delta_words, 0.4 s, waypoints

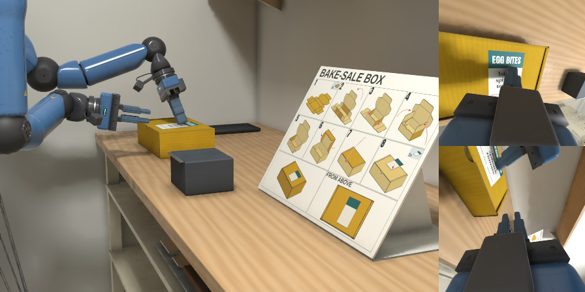R -202 215 1472, 96 17 24, 16 -98 7, 13. L -113 245 1601, 37 90 -22, 28 -33 -90, 0. Base. Camera 1196, 0 20 98, 100 1 0

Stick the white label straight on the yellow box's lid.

R right 1 away 1 L left 12 up 12 near 4 tipaway 0 B500500500
